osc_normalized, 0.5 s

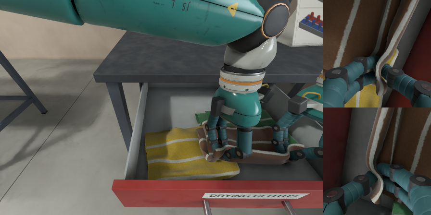R 348 -283 770, -24 11 -96, 94 27 -21, 0, tips 0 -7 146, 12 7 148, -12 11 145. L 347 -135 776, -21 -7 -97, -93 -28 23, 0, tips 0 10 145, 12 -4 147, -12 -6 144. Base. Head 0 42. Camera 192 0 1041, 74 0 -67, 0 -100 0

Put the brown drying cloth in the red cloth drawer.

[-0.009, 0.000, 0.003, 0.000, 0.011, 0.000, 1.00, 0.000, -0.022, 0.016, 0.000, 0.025, 0.012, 0.000, 0.020, 0.009, -0.006, -0.003, 0.006, 0.000, 0.000, 0.000, 1.00, 0.000, 0.025, 0.017, 0.000, -0.020, 0.016, 0.000, -0.015, 0.012, 0.000, 0.000, 0.000, 0.000, 0.000]
